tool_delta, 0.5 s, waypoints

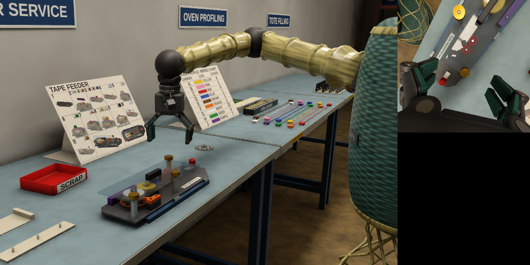R -82 349 1230, 0 100 0, -98 0 18, 106. Base. Camera 488, 0 25 97, 100 -2 0

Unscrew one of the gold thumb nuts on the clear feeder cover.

R491505539499500500428 B500500500
